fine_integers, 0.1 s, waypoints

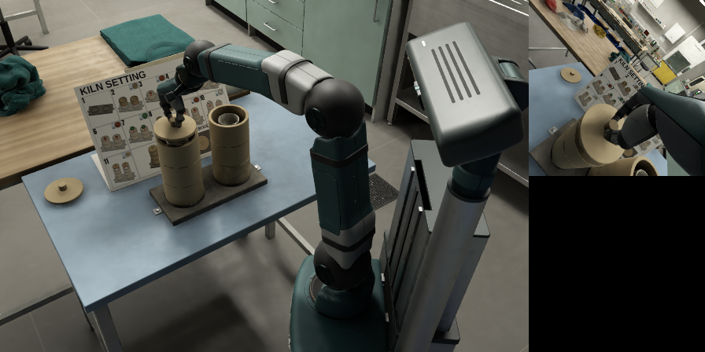R 467 -336 269, 1 0 -100, 75 -66 0, 7, tips 16 31 124, 16 62 125, 7 45 62. Base. Camera 156 680 1006, 7 -75 -66, -100 -9 0
46724,-33598,26896,28596,12922,67,723,1621,3141,12393,1639,6209,12467,654,4519,6249,0,0,0

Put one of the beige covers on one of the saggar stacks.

46507,-33417,25496,28593,12941,92,0,1854,4943,11791,1847,4625,11876,656,4541,6217,42,-1,-2
